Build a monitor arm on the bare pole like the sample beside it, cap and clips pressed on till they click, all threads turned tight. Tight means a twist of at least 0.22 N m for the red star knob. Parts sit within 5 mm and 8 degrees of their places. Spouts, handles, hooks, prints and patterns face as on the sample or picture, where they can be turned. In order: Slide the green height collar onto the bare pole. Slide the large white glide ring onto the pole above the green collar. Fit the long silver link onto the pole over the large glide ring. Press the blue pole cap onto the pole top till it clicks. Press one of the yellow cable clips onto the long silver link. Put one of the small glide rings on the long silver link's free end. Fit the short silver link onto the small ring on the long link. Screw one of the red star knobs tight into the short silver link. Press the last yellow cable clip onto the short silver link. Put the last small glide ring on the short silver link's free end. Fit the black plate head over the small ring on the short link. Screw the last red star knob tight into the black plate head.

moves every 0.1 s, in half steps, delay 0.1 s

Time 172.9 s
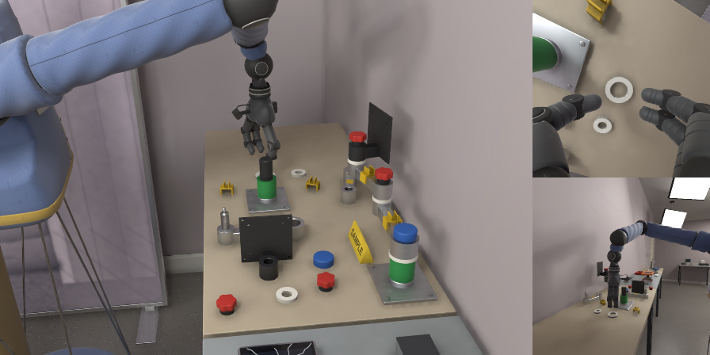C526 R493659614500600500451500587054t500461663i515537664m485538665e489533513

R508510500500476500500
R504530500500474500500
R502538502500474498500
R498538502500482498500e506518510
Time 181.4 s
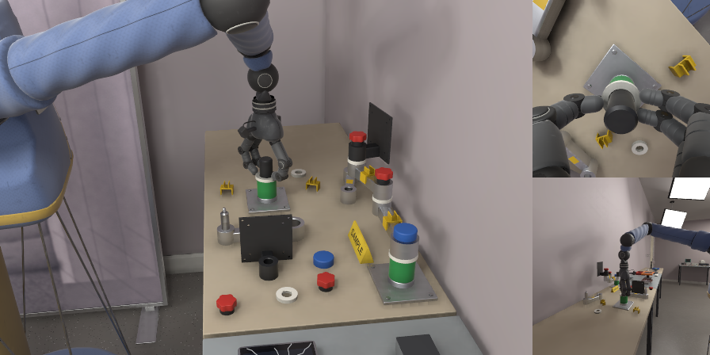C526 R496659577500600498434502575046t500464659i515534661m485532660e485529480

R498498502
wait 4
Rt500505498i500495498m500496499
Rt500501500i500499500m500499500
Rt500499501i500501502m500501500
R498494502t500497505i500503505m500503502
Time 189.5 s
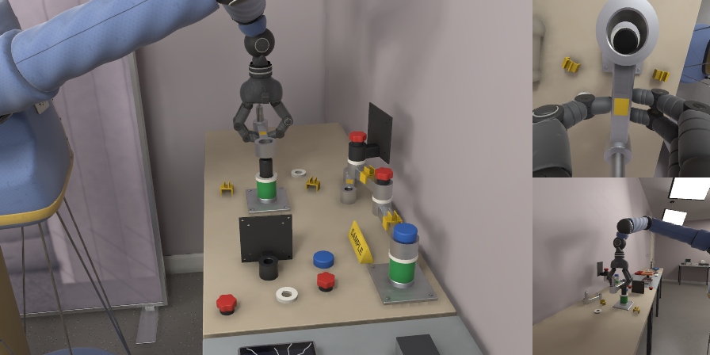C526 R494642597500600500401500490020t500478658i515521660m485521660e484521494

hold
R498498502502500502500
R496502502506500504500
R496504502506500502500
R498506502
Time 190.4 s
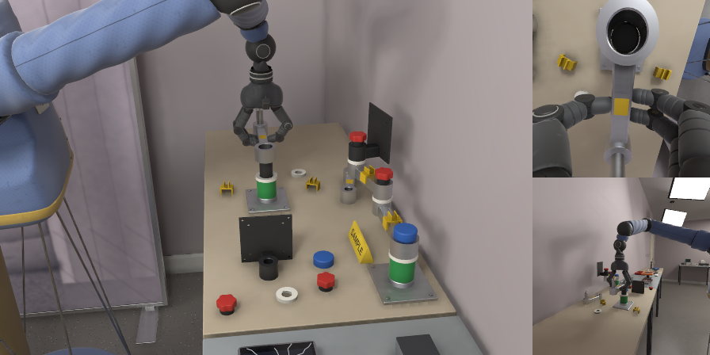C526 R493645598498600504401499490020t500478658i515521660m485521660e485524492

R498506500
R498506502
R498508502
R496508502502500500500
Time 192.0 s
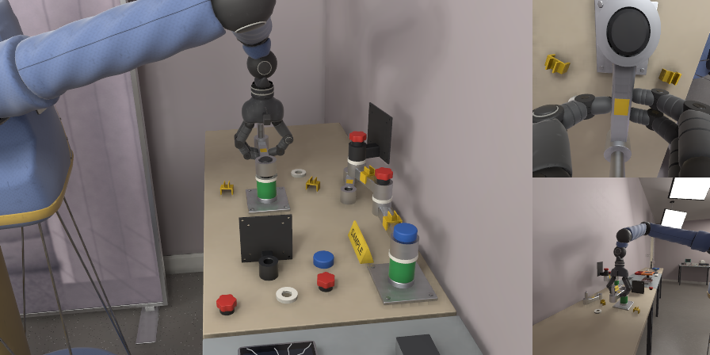C526 R494655598498600506401498490020t500478658i515521660m485521660e488532490

R498506502
R498504502
R498502502
hold
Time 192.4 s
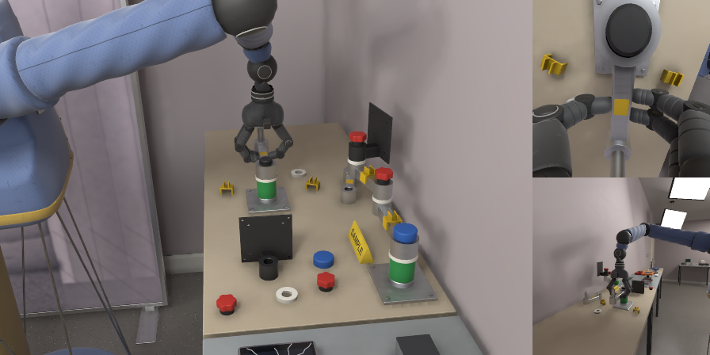C526 R493657598498600506401498490020t500478658i515521659m485521660e488533491

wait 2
R498500502t500509495i500492496m500492496
Rt500503499i500497499m500497499
Rt500499500i500501500m500501500
Rt500498500i500502500m500502500
Rt500497500i500503500m500503500
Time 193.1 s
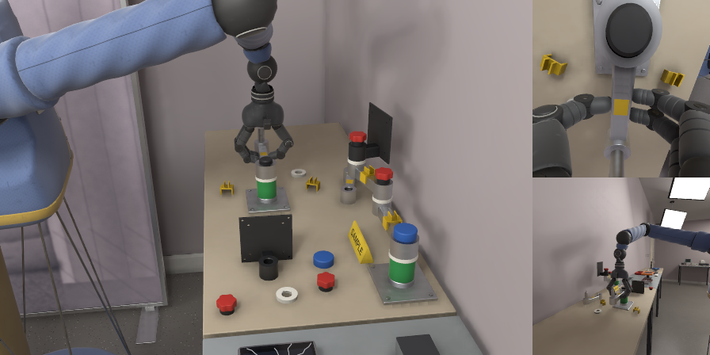C526 R494657598498600506401498490024t500476658i515522659m485522660e488533491

R498496500t500496500i500504500m500504500
R498478500t500492500i500508500m500508500
R498456498t500494501i500506501
R502432488
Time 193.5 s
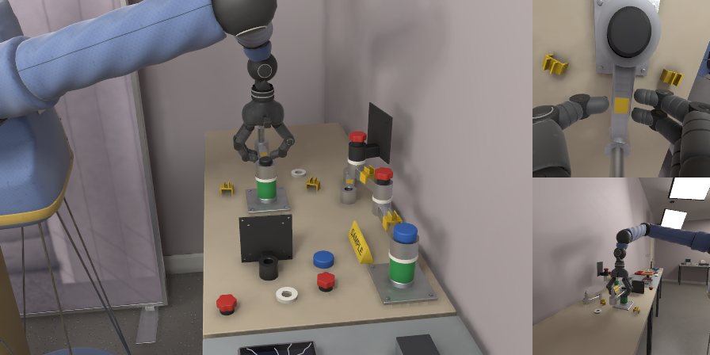C526 R494653598498600506401498490037t500469658i515529660m485529660e487531490

R506418472498502502500i500502501e479454466
R517428446498510502500t500496500i500505500m500505500e477462446
R525454422498520502500t500496500m500504500e479480428
R531482404498528502500
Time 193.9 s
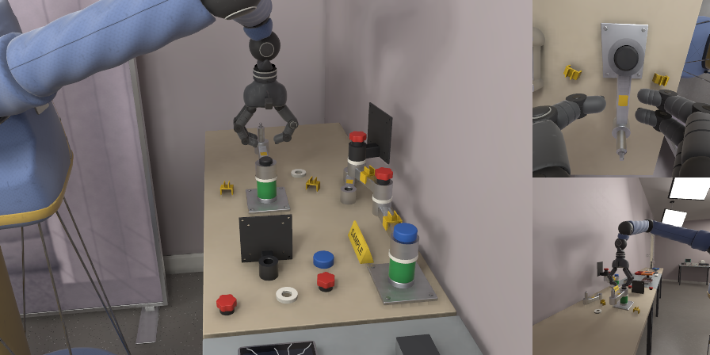C526 R497640587497600506400498497045t500466658i515533660m485533660e483523478

R535502399496534500500
R536512397496536500500
R534512398496536502500e479518418
R534512396496536502500e477518422
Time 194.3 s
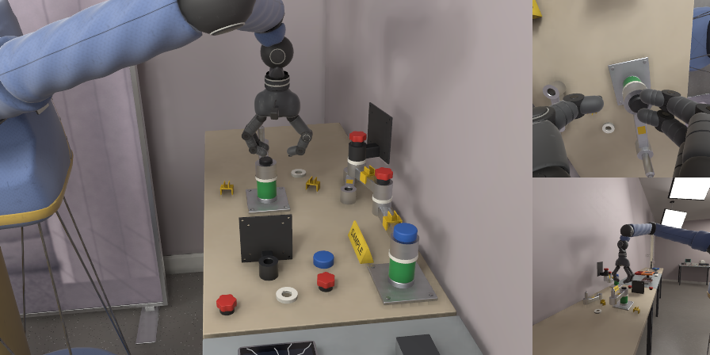C526 R505641565498600505403497522048t500464659i515534660m485534660e479527459

R534512396496536500500e473512426
R534514394496536500500e467492433
R534512396496536500500e467492440
R536510397496534498500e469506438
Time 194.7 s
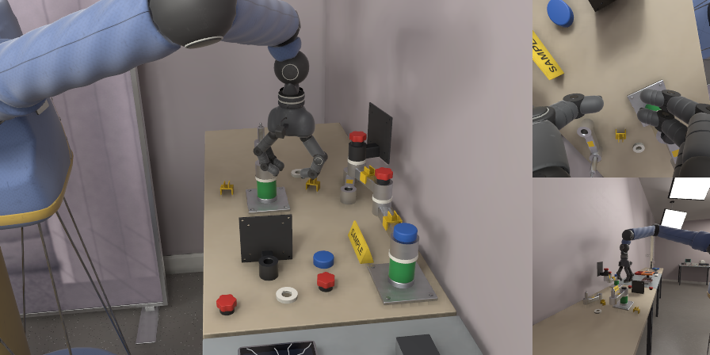C526 R512644545498600504410497544048t500464659i515534660m485534660e474527448

R536514397496534498500e471522434
R536512395496536500500e471524436
R534516396496536500500e473526442
R531528402496536498500e477532448
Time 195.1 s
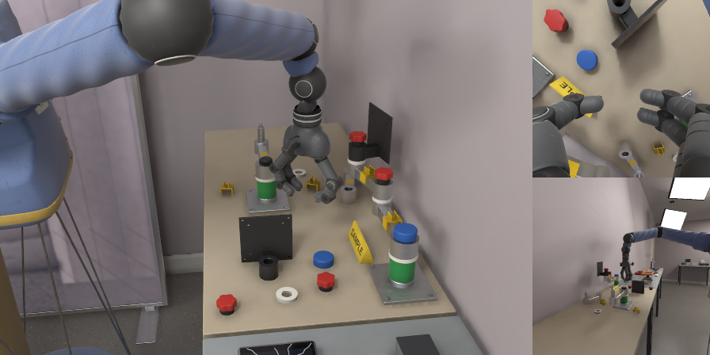C526 R521648520499600502427498568048t500464659i515534660m485534660e465531430

R529542410496534498500e483538454
R523564430496524498500e493544466
R515574454498516498500
R506568480e510554490
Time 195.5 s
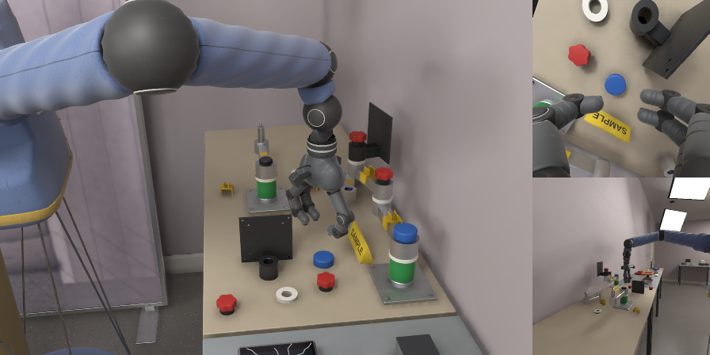C526 R526661505500600500441499581048t500464659i515534660m485534660e463539423

R500546494
R498522500
hold
hold
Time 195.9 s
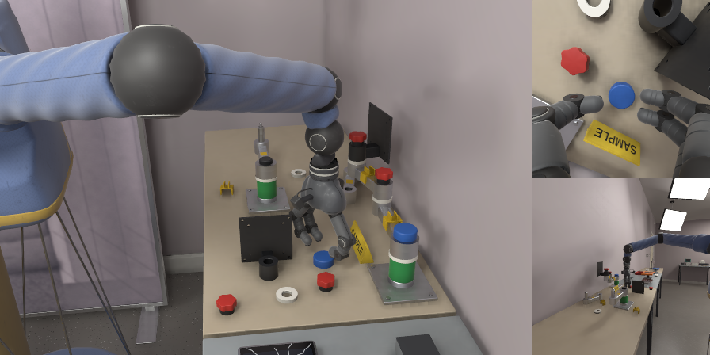C526 R526668503500600500442500581048t500464659i515534660m485534660e464544422

R498496504500500500500
R498500502
R500508502
R502518502
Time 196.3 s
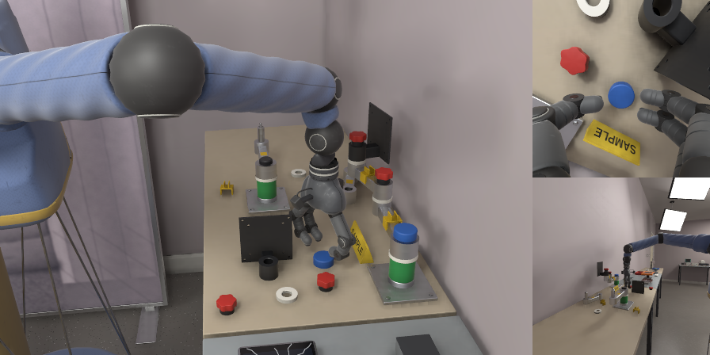C526 R526669503500600500442500581048t500464659i515534660m485534660e464545423

R504530504
R502538504t500503500i500496500m500496500
R498532502t500504500i500495500m500495500
R498520500i500495500m500495500
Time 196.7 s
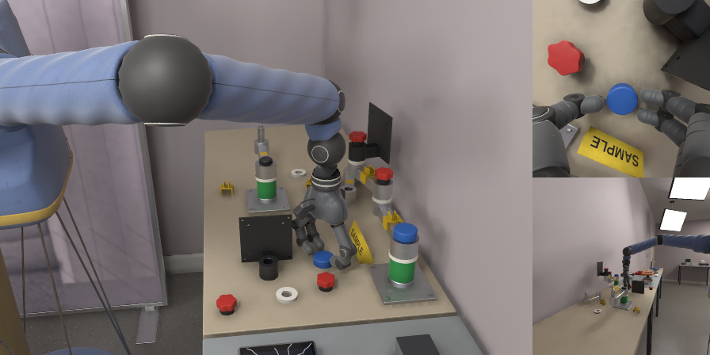C526 R527675504499600500442500581045t500466659i515533660m485533660e466547424

R498508500t500505500i500495500m500495500
Rt500504499i500498499m500497499
Rt500512495i500492496m500491496
Rt500519491i500485493m500485493
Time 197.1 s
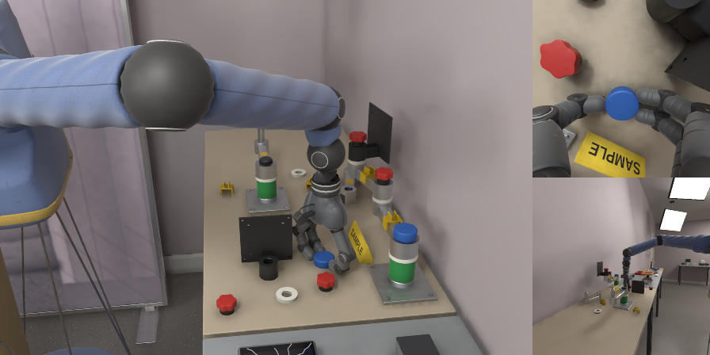C526 R527677504500600500442500581037t500469658i515529660m485529660e466549424

R498498502t500520491i500484494m500484493
hold
R498494502t500517493i500485494
R498480502i500485494m500485494
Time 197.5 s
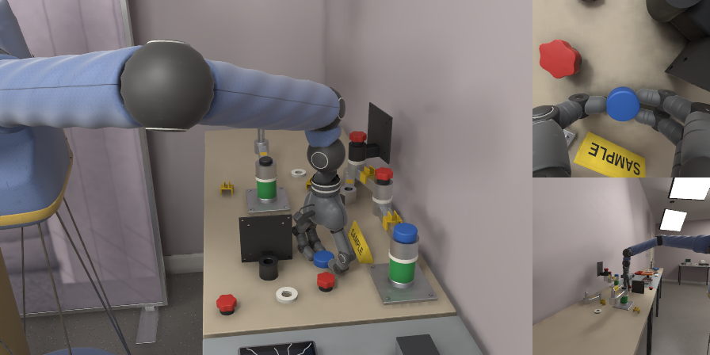C526 R527677504500600500442500581036t500471658i515529659m485529660e466549424

R496464506t500516493i500486494
R490448520t500515494i500486495m500486495e498474506
R479442540
R471444564i500487495m500487495
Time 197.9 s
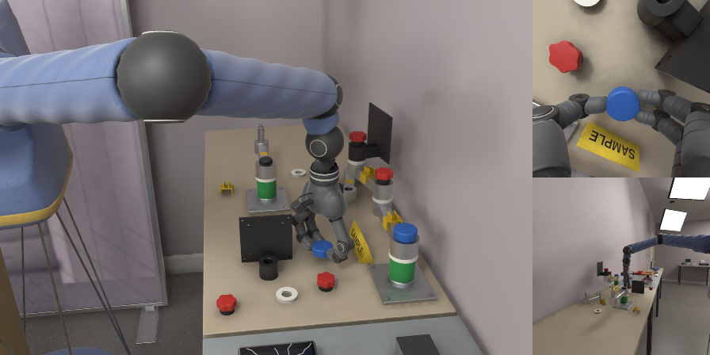C526 R526668508500600500442500581036t500471658i515529660m485529660e466544425

R463452583500500502500t500514494
R459456591e523476546
R459456593i500488495e523474548
R459456593502500502500t500513494m500488495e523476550
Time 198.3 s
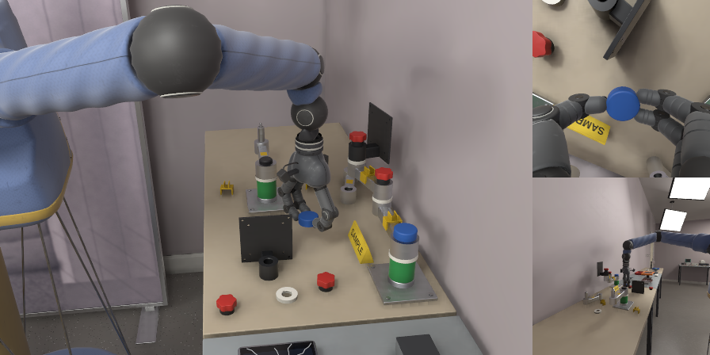C526 R518659525500600500442500581036t500471658i515529660m485529660e470538434

R457456593e523478552
R459456593502500502500t500513495e523478554
R459456593e521476556
R459456593
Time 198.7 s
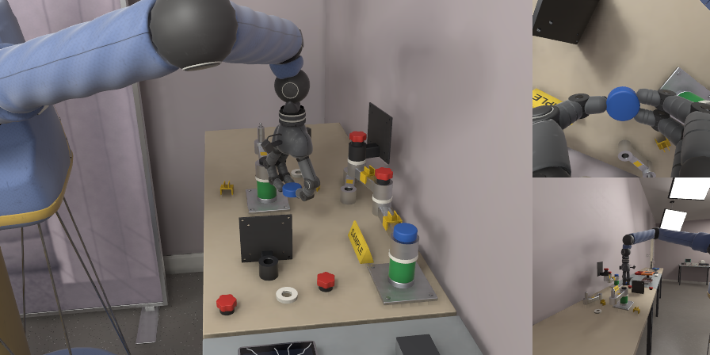C526 R510650545499600501442499581036t500471658i515529660m485529660e475532446

R459456593502500502500e515460566
R457454593e509444574
R459454591e507452570
R461460585502498502500e509472560
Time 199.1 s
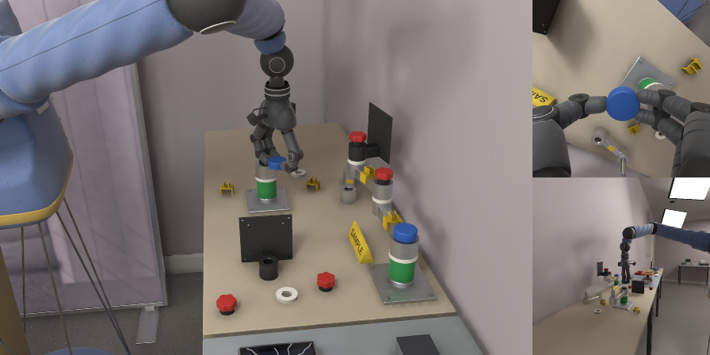C526 R501641564499600502442498581036t500471658i515529660m485529660e477522462

R467470576e511486552
R475492556e513502540
R483514536e514514526
R490524518e512518512
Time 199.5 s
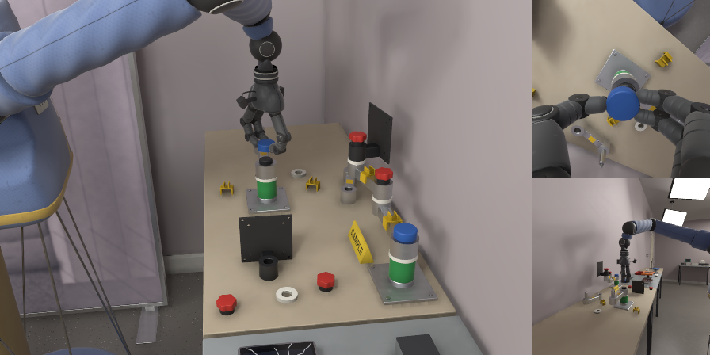C526 R496640576498600502441497581036t500471658i515529660m485529660e480520472

R496522506
R496512502
hold
hold
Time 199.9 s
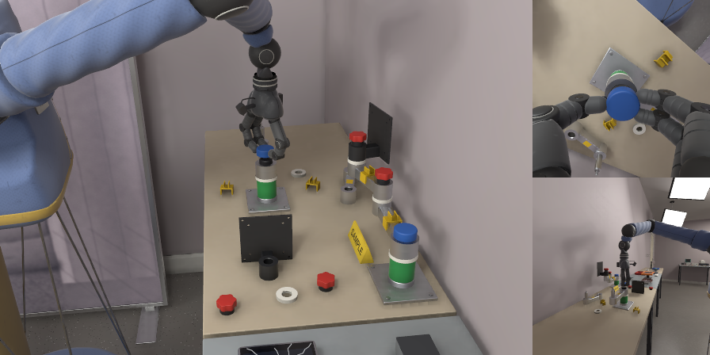C526 R496643577498600502441497581036t500471658i515529660m485529660e481522473

hold
R498504500
R500512498
R500516498
R498516500502502498500
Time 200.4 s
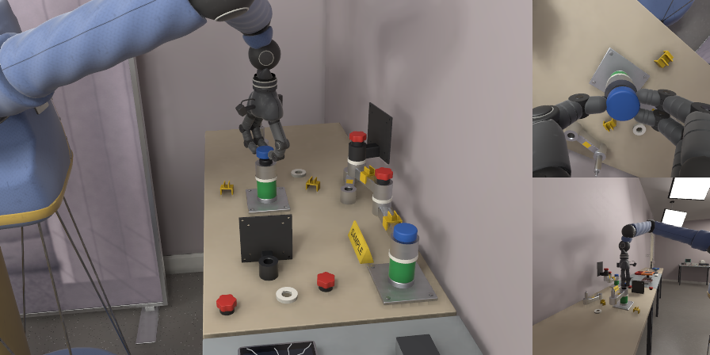C526 R496645577498600502441497581036t500471658i515529660m485529660e482524473

R496516502
R496514500500500500500
R498514502
R498514502
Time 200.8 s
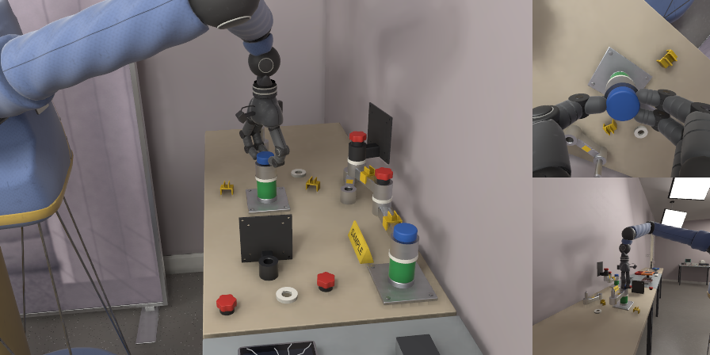C526 R496648577498600503442496581036t500471658i515529660m485529660e482526473

R498518502
R498522500t500514495i500487495m500487495
R498520500t500516494i500486495m500486495
Rt500517494i500485495m500485495
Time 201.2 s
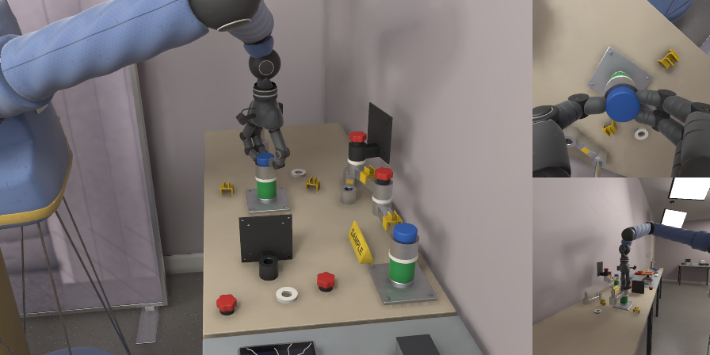C526 R496649577498600503442496581035t500471656i515529658m485529658e483527473

Rt500518494m500484495
Ri500484495
hold
R498510502
R498506502
R498502502
R498500502t500514495i500488496m500488496e500500500
Rt500505499i500496499m500495499e498496500
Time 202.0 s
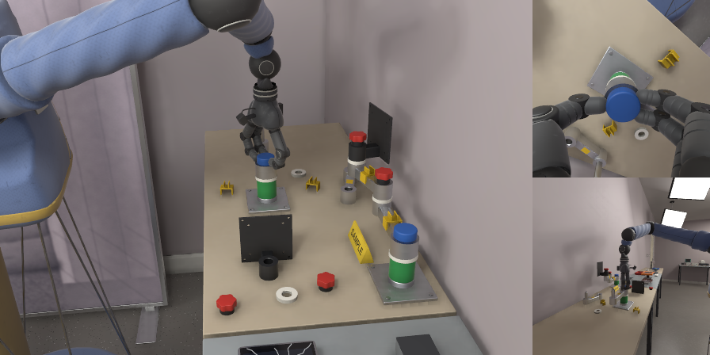C526 R496649577498600503442496581035t500471656i515529659m485529659e483527473

Rt500499500i500500499m500501500
Rt500498500i500502500m500502500
Rt500497500i500502500m500503500
Ri500502500
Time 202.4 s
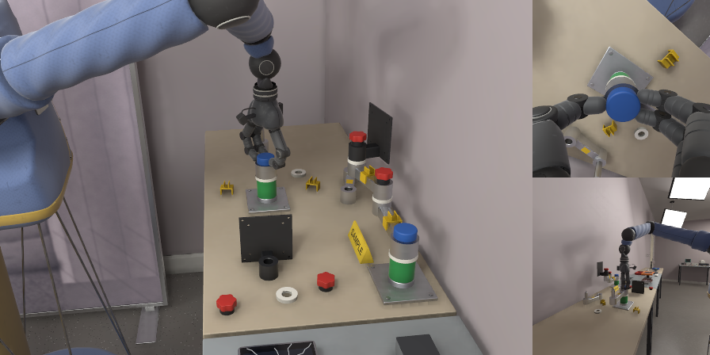C526 R496649577498600503442496581039t500469656i515531659m485531659e482526473

R496496502i500502500
R496482502t500498501
R492464504500498500500t500498501
R478452510500492498500t500499500m500501500
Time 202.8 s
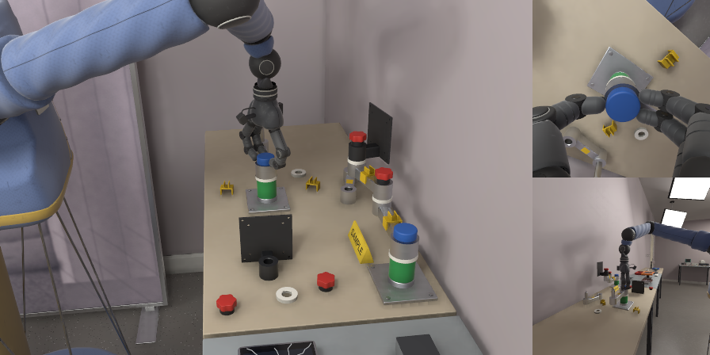C526 R496647577498600503442496581043t500467656i515533659m485532659e481524472

R464450517500484498500t500505502i500497501m500497501
R454460523498474498500i500491501m500495501
R448472525498466500500m500496501
R448480525498462500500t500503500i500496500m500495500e496476524
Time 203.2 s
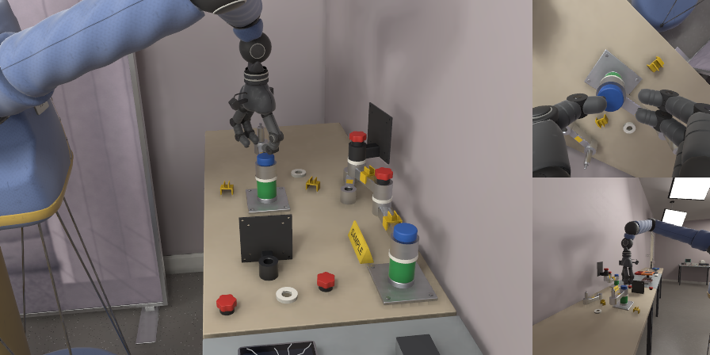C526 R488639580499600503431497572036t500471658i515528660m485529660e480518476

R448480525500462498500t500502500i500497500m500495500e494474524
R448484525500464498500t500502500
R446494525498464500500t500502500
R450508525498464500500t500502499i500497499m500497499
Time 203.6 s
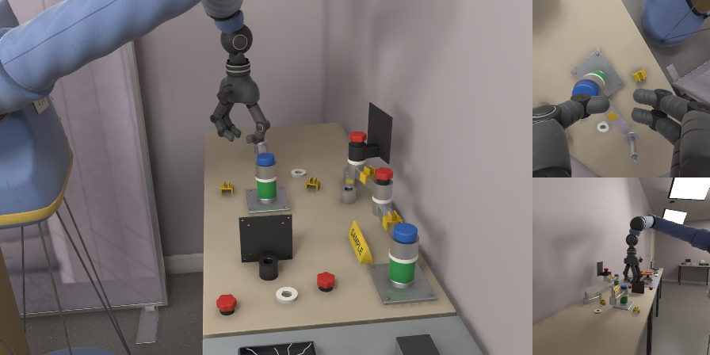C526 R478635585500600502414499551029t500473658i515524660m485525660e479513482

R454524523498464500500t500501500i500500501m500499500
R464540517500464500500t500502499i500498499m500497499
R474548512500462500500t500500501i500501501m500501501e514522524
R484556508500464498500e514524524
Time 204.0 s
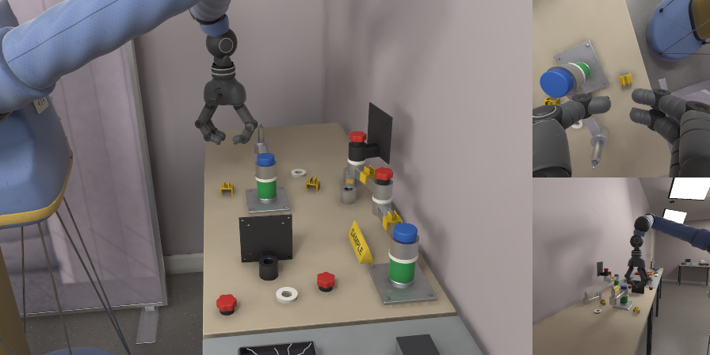C526 R469642589499600501403499526025t500475658i515523659m485522659e481516489

R488560506500466498500
R492570504500478500500
R496576502500488500500
R498566500
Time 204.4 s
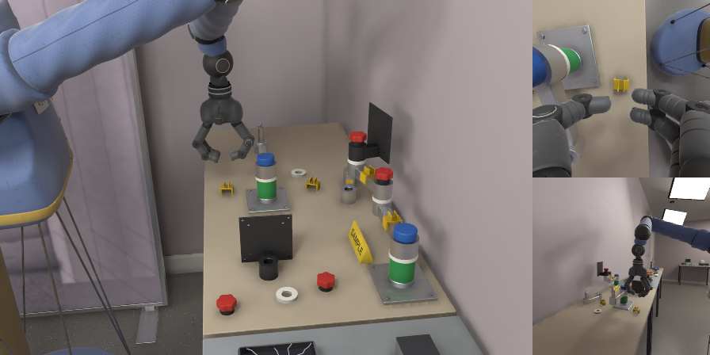C526 R468656590499600500400499506027t500475659i515523660m485524660e485524494

R498546500e512530510
R496520502e506514506
hold
hold
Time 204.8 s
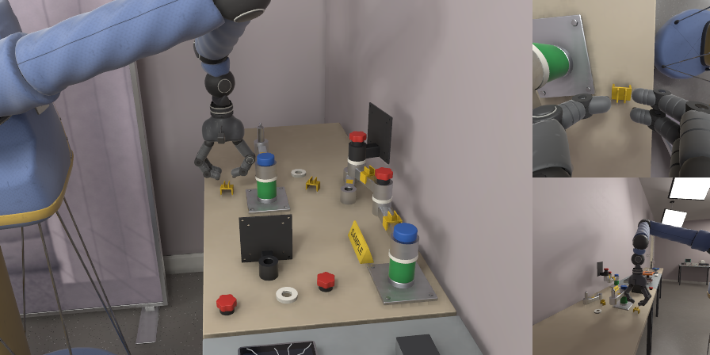C526 R468664590500600500400500504027t500475659i515523660m485524660e487528496

hold
R500516502500502500500
R502534504t500505500i500496500m500495500
R500540504500502500500i500495500
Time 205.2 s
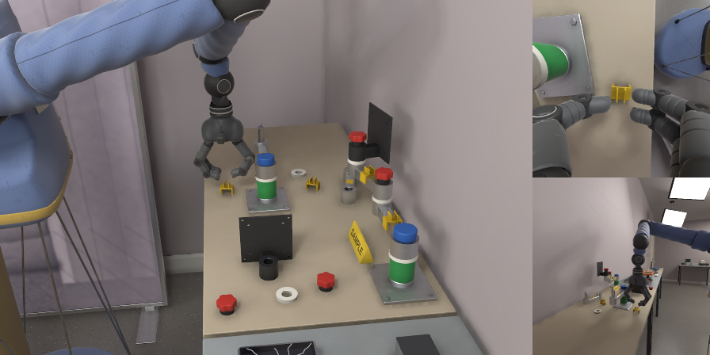C526 R468667590500600500400500505026t500475659i515523660m485524660e488531497

R498530502t500505500i500495500m500494500
R498516502t500504500i500495500m500494500
Ri500495500m500494500
Rt500503500i500499500m500495500
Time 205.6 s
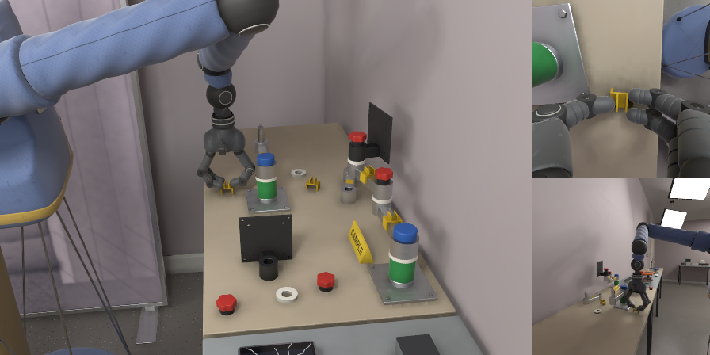C526 R468672590500600500400500506014t500481659i515517660m485517660e489534498

Rt500500499i500498499m500498499
R498502500t500506496i500494497m500495497
Rt500512492i500489494m500490494
Rt500513492i500489494m500489494
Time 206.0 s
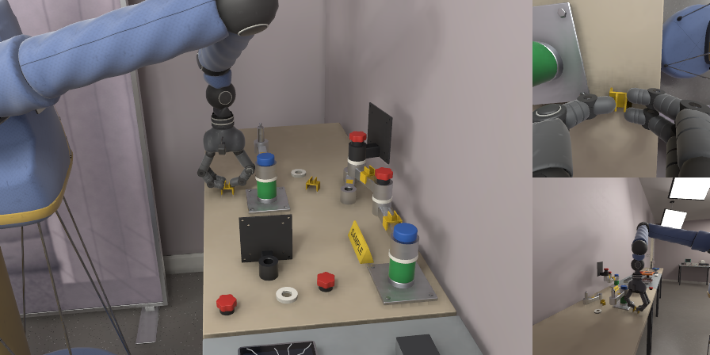C526 R468672590500600500400500506011t500482658i515516659m485515659e489534498

Rt500514493i500488495m500488494
R498496500i500489495
R498480500
R498460500e488470492
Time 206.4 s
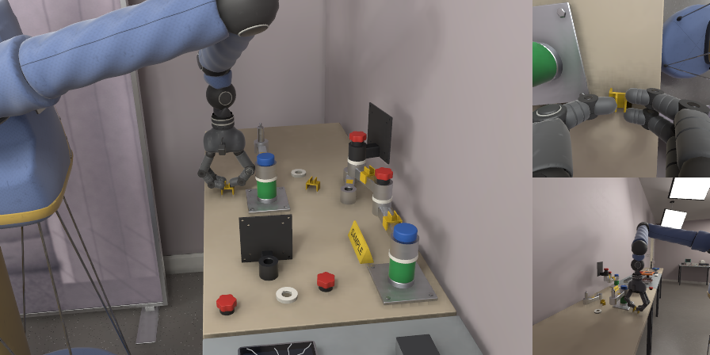C526 R468672590500600500400500506010t500483657i515515659m485514660e489533497

R500432502
R504408504
R516396508498496500500
R532398512498490500500e472436488
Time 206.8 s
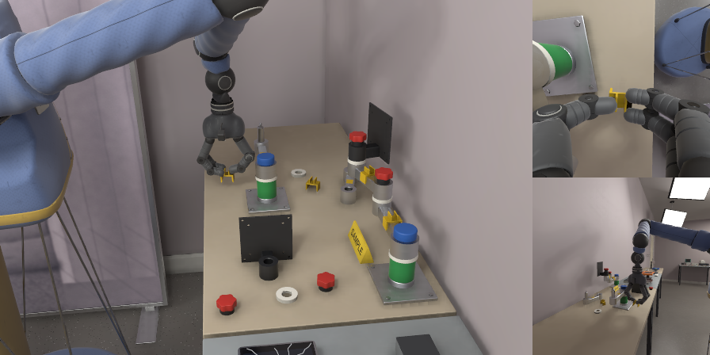C526 R469657590500600500400500506010t500483657i515515659m485515660e484522493

R554412519496486500500e476446500
R572428523496486500500e480456510
R582452525496486500500
R582470525498488500500
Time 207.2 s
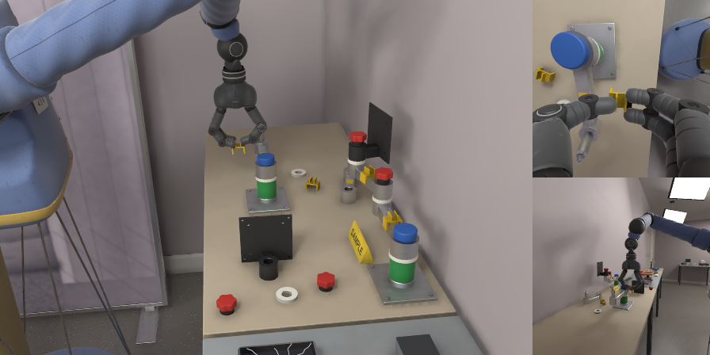C526 R482640594500600498400500496010t500483657i515515659m485515660e480512495

R562496519498492498500
R540516513498496498500
R518526508
R504524504
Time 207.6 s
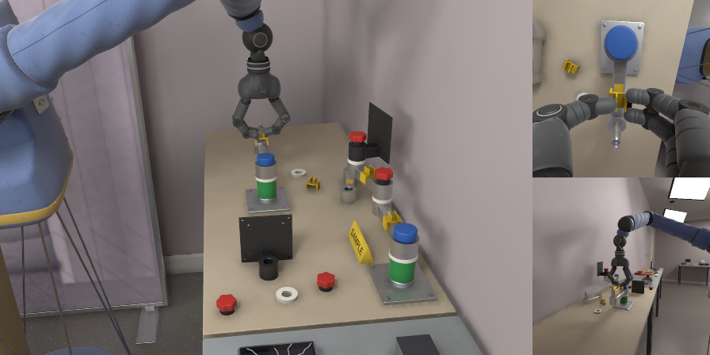C526 R494640597499600497400499491010t500483657i515515659m485515660e481514499

R498514502
hold
hold
hold
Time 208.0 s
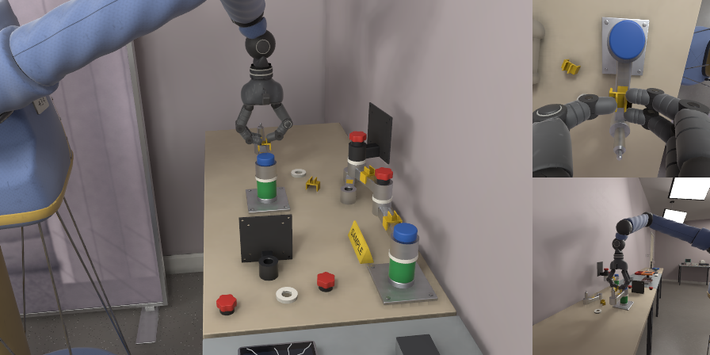C526 R494643598500600497400500491010t500483657i515515659m485515660e482515500

R496504500506500502500
R494510498510500506500
R496516496e508520474
R496516498e506514494
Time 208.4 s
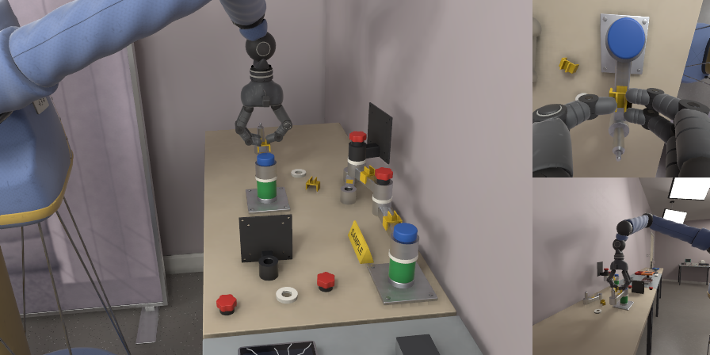C526 R494645597497600501400498491010t500483657i515515659m485515660e483518495

R496516504e506512502
R496516504
R498514500
R498514500
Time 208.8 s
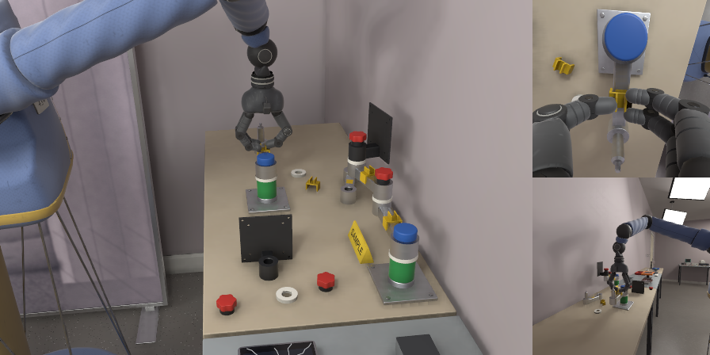C526 R493649597497600501400497491010t500483657i515515659m485515660e484520496

R498514500
R498516500
R498520500
R498524500
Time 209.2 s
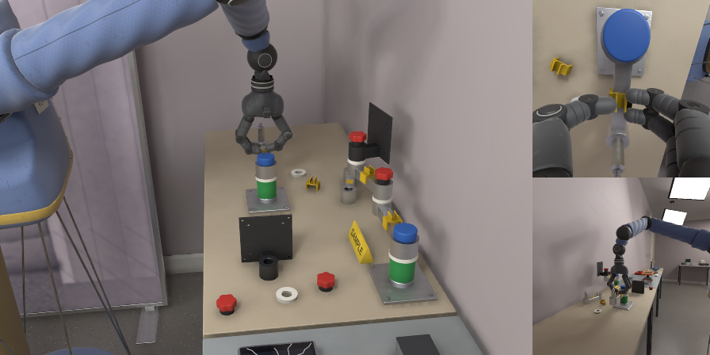C526 R494651597498600501400498491010t500483657i515515659m485515659e484521496

R498524500
hold
hold
R498514498t500517491i500485493m500484492
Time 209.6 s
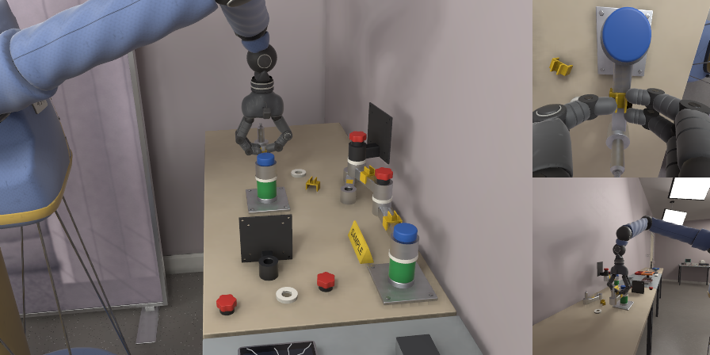C526 R494651597498600501400498491010t500483656i515515658m485515659e484521497

R498508498t500518490i500484493m500483492
R498504500m500483491
R496500500t500514493i500487495m500487494
R496500500t500505498i500495498m500495498
Rt500499500i500501500m500501500
